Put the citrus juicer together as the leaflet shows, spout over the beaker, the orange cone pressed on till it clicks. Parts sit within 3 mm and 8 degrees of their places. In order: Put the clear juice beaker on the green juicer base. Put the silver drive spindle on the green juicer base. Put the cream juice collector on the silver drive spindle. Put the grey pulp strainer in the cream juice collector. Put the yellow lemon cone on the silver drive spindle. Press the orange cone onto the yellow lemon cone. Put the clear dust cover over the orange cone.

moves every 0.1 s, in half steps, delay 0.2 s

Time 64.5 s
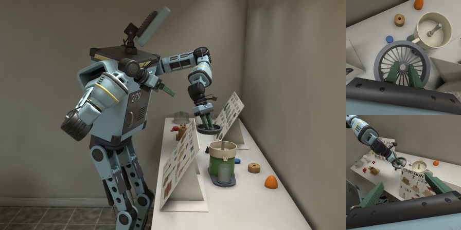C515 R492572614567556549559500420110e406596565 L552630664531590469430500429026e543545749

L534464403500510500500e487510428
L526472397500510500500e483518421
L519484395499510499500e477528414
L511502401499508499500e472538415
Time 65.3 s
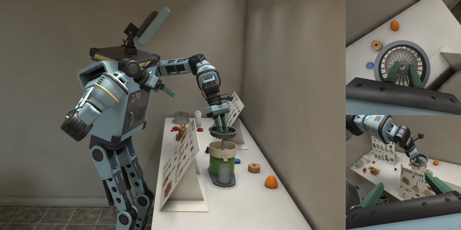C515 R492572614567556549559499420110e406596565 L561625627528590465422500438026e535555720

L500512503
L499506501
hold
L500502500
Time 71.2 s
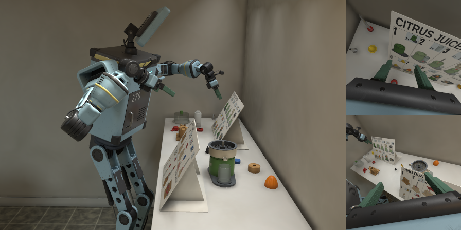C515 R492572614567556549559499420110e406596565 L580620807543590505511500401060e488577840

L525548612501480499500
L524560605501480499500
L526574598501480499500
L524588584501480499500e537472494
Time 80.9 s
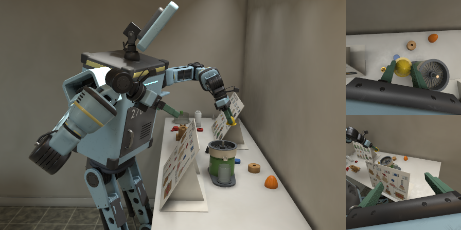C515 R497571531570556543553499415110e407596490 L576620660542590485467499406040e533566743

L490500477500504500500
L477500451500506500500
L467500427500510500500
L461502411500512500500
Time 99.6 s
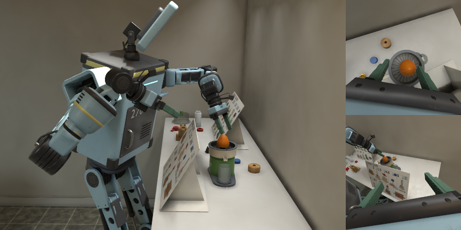C515 R497571531570556543553499415110e407596490 L568619636539589475446499416073e546566729

L570466620500472500500
L568472624500472500500
L562476627500472500500
L558478631501472501500
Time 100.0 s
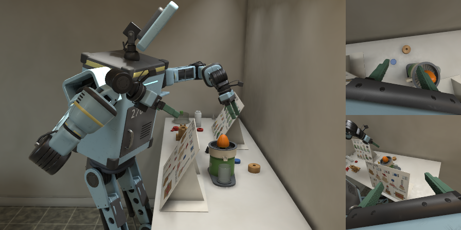C515 R497572531570556543553499415110e407596490 L584609662543589483465499406073e531565744

L552482633501472501500
L546484633500472500500
L539488637501472499500e456508526
L530488639501472499500e459512520
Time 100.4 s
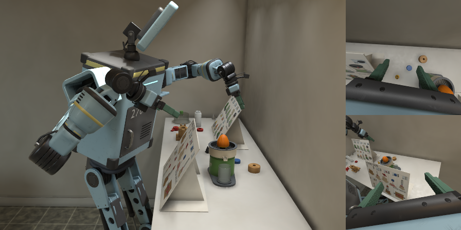C515 R497572531570556543553499415110e407596490 L596605691544589493486499401073e519565752

L522490641501472501500e462512520
L513488641500472500500
L503494642501472499500
L493502643503472500500
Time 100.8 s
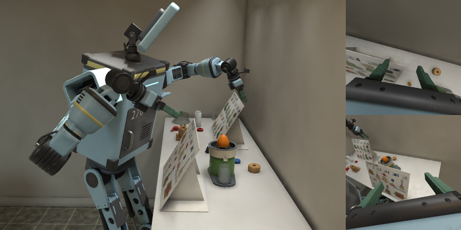C515 R497571531571556543553499415110e407595490 L603602722545589502507499400073e510568757

L483494644501472499500
L472496640501472501500e461512511
L461500637501472501500e463514509
L453504633501472499500e458508510
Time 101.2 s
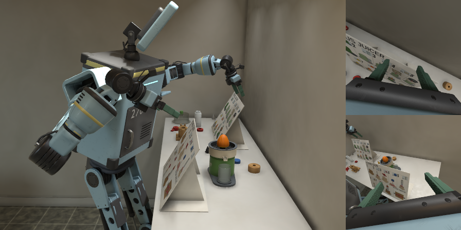C515 R497572531570556543553499415110e407596490 L600601754543589513528500404073e501569759

L441506633501472499500e453504510
L430508626501472501500e456508507
L424510622501472501500e456512505
L417512617501472499500e454508506
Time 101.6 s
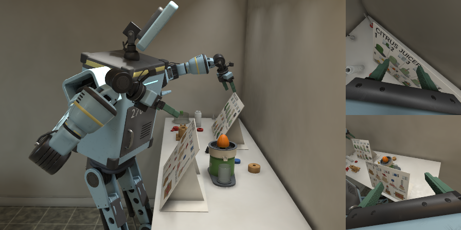C515 R497572531570556543553499415110e407596490 L588602784539590522548501412073e492571761

L411518611501472501500e452506503
L406522605501472501500e453506502
L402528601501472501500e453510499
L397532597503472500500e456512499
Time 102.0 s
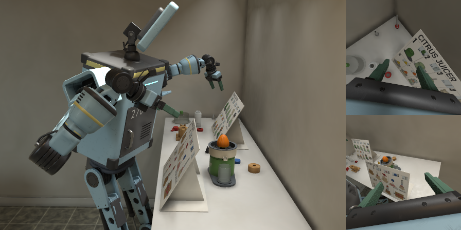C515 R497571531571556543553499415110e407595490 L570605809533590530565501424073e482573762

L396538590501472499500e458512498
L394544586500472500500e465512497
L393552582500470500500e469514495
L395562575501472501500e476522494
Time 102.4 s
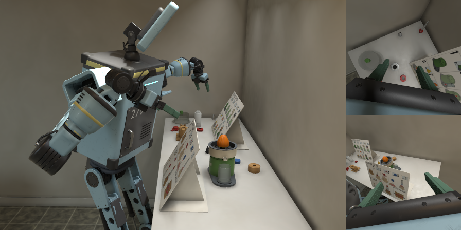C515 R497572531570556543553499415110e407596490 L547613830526589537580502440073e473575762

L401574567501472501500e486528494
L412590557503472500500e495534494
L428596545503474500500e507534496
L453592528500478500500e520534495
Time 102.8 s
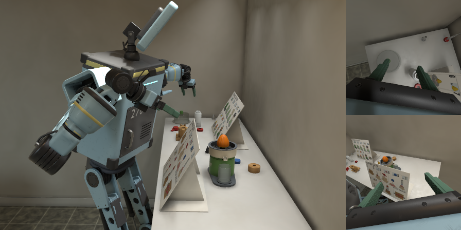C515 R497572531570556543553499415110e407596490 L524628846517589542591502458073e470581761

L476574516500484500500e524532494
L491546508501490501500
L497524503501494501500
L500512500
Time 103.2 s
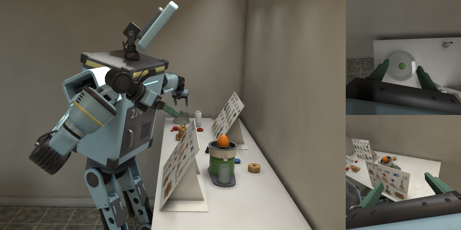C515 R497571531570556543553499415110e407596490 L514646852511589544596502472073e474588760

hold
hold
hold
L504502499499500499500
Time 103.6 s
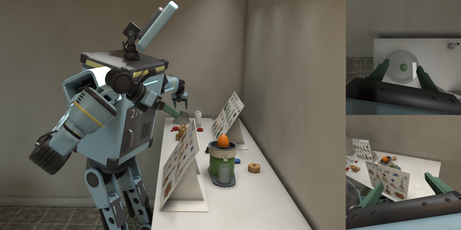C515 R497572531570556543553499415110e407596490 L514648852509589544596503474073e475588760

L506504498497500497500
hold
L501500499
hold
hold
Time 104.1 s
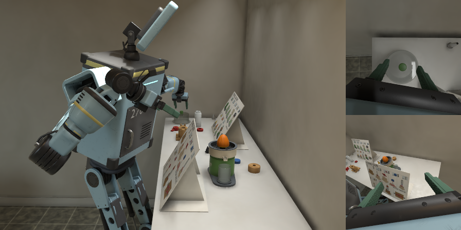C515 R497572531570556543553499415110e407596490 L515649852511589543596501474073e476588760

L501508499500500500469
L501516499
L501524499
L501530499
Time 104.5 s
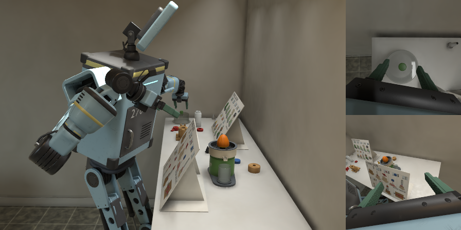C515 R497572531570556543553499415110e407596490 L515650852511589543596501474062e476589759

L500526500
L500518500
L500510500
L500504500
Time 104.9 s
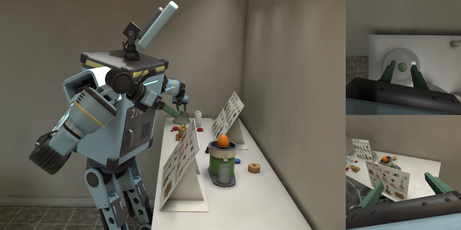C515 R497572531570556543553499415110e407596490 L515655851511589543596501474042e478591759

hold
hold
L500500500500500500460
L500500500500500500460
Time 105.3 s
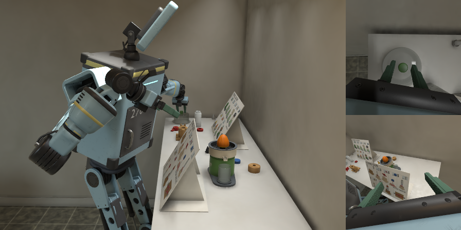C515 R497572531570556543553499415110e407596490 L515656851511589543596501474042e479592759

L500500500500500500466
hold
hold
hold
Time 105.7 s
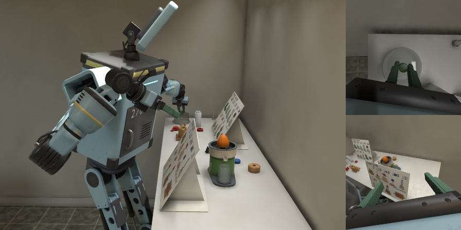C515 R497572531570556543553499415110e407596490 L515656851511589543596501474022e479592759

L500496500
L500488500
L501470499500504500500
L502448496500510500500
L506420489500516500500
L517392480500522500500e452462503
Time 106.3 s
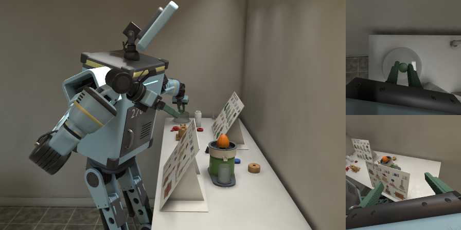C515 R497572531570556543553499415110e407596490 L516652851511590543596501472022e475589759

L530378465500528500500e453460502
L544378447501530499500e457456503
L555388432500530500500e467462500
L563400417499530499500
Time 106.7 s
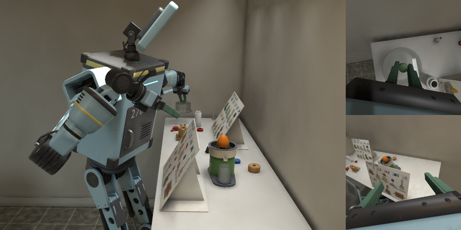C515 R497571531570556543553499415110e407595490 L521628845519589541589502455022e464580760

L571414405499530499500
L574428397500530500500
L574438388500530500500e501486501
L573450381497530500500e508494503
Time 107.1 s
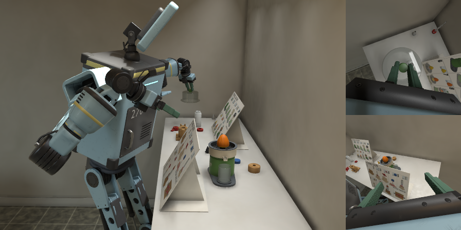C515 R497571531570556543553499415110e407595489 L535607826528589536577502436022e460573760

L572460377497530500500e514494504
L568466372499530499500e518494505
L564474368499530499500e522498504
L560480366499530499500e529498506
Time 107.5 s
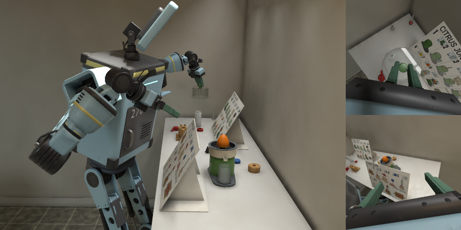C515 R497572531570556543553499415110e407596490 L550597800535589529561502421022e462571761

L556486362500530500500e535498506
L552488360499530499500e542496505
L545494358497530500500e545496505
L538498356499530501500e552496504
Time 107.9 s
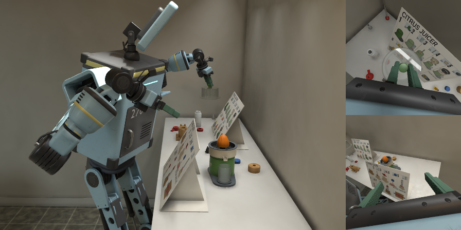C515 R497571531570556543553499415110e407596490 L563593771541589520542502409022e469570762

L532500356500530500500e556494503
L528504354500530500500e561492502
L521504355499530499500e570492497
L517506354499530499500e575492494
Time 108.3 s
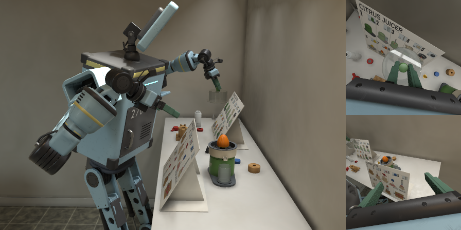C515 R497572531570556543553499415110e407596490 L571593739544589511520502402022e482569762

L510504355500528500500e587492489
L504504354500528500500e596490481
L498506354500530500500e601486472
L493508354499530501500
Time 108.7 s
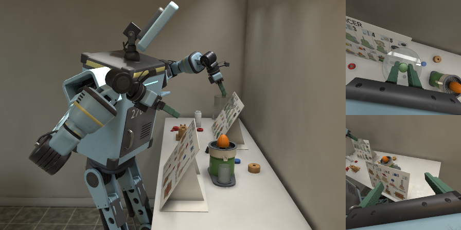C515 R497571531570556543553499415110e407595490 L574594707545589501498502400022e501567760

L487508353499530499500
L483506355499530499500
L478510359500530500500e611488426
L473512358500530500500
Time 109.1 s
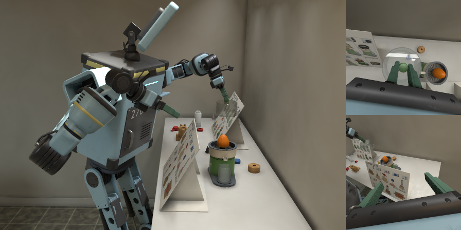C515 R497571531570556543553499415110e407595489 L571596674545589490476501403022e525564748

L468514359500530500500
L466520359500528500500
L469522381499524499500
L476524419499518499500
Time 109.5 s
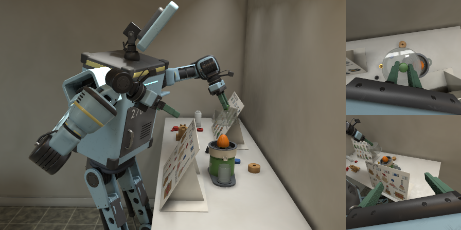C515 R497572531570556543553499415110e407595490 L565599643541589481455501411022e548563726

L487542458500510500500e520514466
L495576486e506528489
L499576499
L499544501
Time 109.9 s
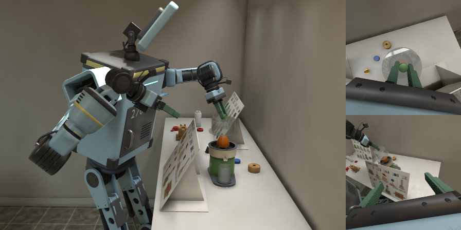C515 R497572531570556543553499415110e407595490 L561608627539589476445502417022e554567715

L501516501
L500506500
L500504500
hold
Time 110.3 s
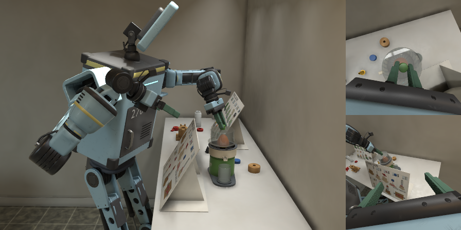C515 R497571531570556543553499415110e407596490 L560617627539589476445502417022e554570716

hold
hold
L501498501499500501500
L505500503497500503500
L508504503497500503500
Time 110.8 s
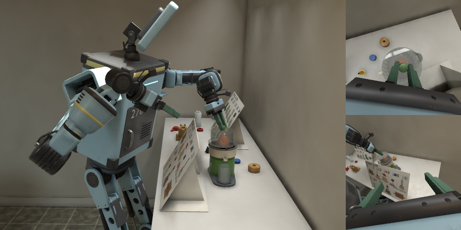C515 R497572531570556543553499415110e407596490 L560617627539589476445501417022e554570716

L505506503
L501508501
L500510500
L500512500
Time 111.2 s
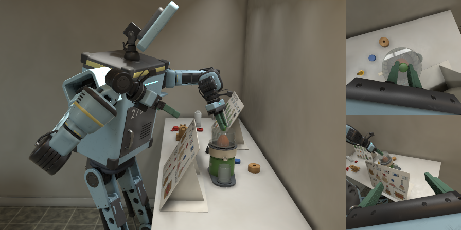C515 R497572531570556543553499415110e407596490 L562618628537589474445499417022e553571718

L500512500
L500510500
L500510500
L500500500
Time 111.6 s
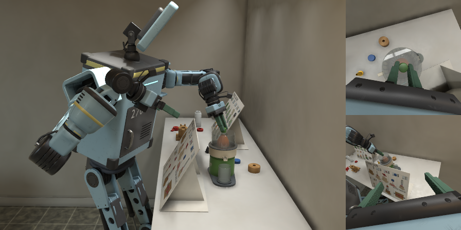C515 R497572531570556543553499415110e407596490 L562620628538589475445499417022e553572718

hold
hold
hold
hold
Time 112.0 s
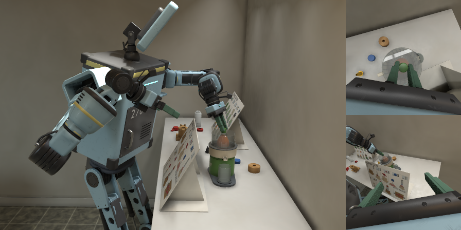C515 R497572531570556543553499415110e407596490 L562620627538589475445499417022e553572718

hold
L500500500500500503540
L500500500500500503540
L500500500500500500540
L500500500500500500526
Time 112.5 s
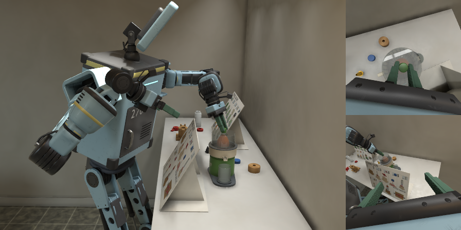C515 R497572531570556543553499415110e407596490 L562620627537589475445499417036e553572718

hold
hold
L499492499
L499474499
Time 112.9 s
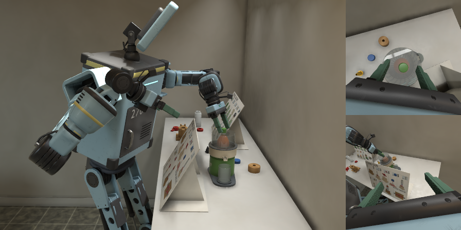C515 R497572531570556543553499415110e407596490 L562620627537589475445499417070e553572718

L497462497
L495466494
L487470482
L475462460
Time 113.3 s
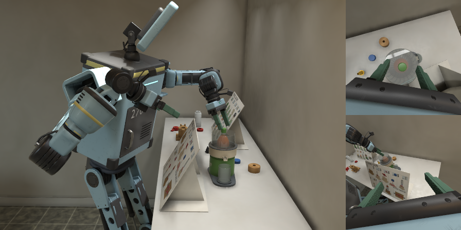C515 R497571531570556543553499415110e407596490 L561615627537589474445499417070e554569717

L461458441
L452466428e532474404
L449480422
L451488424
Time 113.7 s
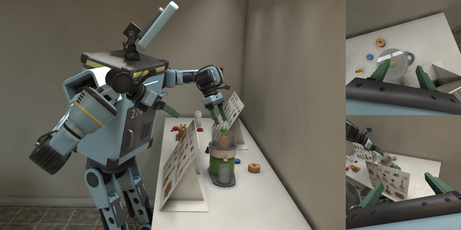C515 R497572531570556543553499415110e407595490 L555607617537589474445499417070e560565701

L456492435
L469494456
L482498473
L492500488
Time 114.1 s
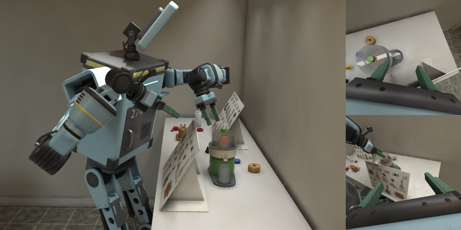C515 R497572531570556543553499415110e407595490 L544604602537590475445499417070e563563681

L496500496
hold
hold
hold
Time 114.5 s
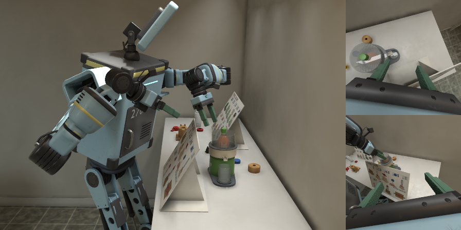C515 R497572531570556543553499415110e407596490 L543604599537589474445499417070e563563679

hold
hold
hold
hold
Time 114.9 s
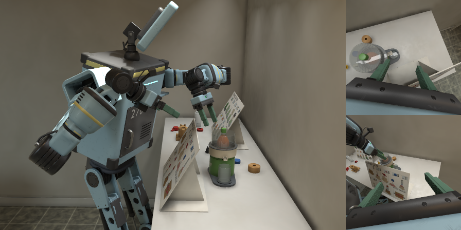C515 R497572531570556543553499415110e407596490 L543604599537589474445499417070e563563679

hold
hold
hold
hold
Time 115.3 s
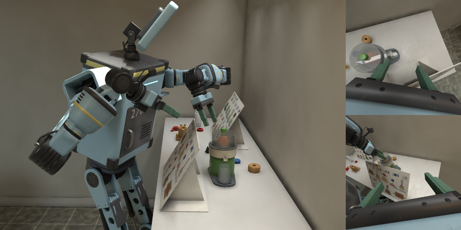C515 R497572531570556543553499415110e407596490 L543604599537589474445499417070e563563679

done
